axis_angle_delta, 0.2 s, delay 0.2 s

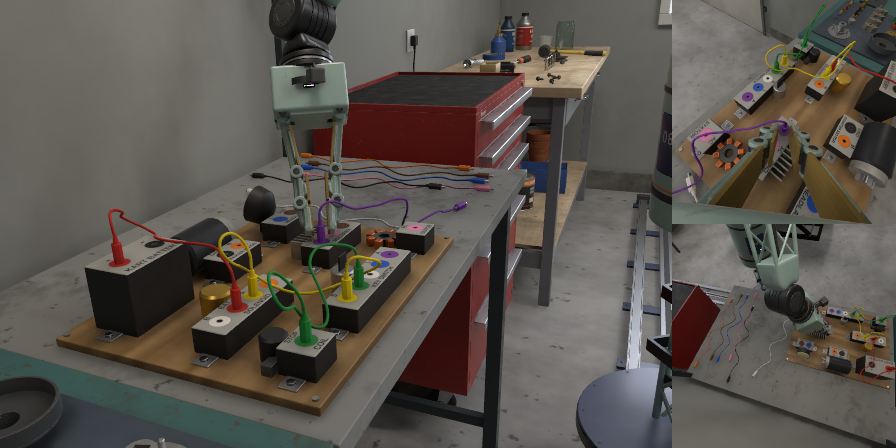R 868 138 77, 6 55 -83, 99 -13 -1, 22. Base. Camera 1008 1030 397, -17 -92 -34, -98 20 -5

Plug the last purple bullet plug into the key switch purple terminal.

position: -0.7 -1.8 3.0; rotation: -0.76 0.53 -0.37 2.2
base: 0.0 0.0 0.0
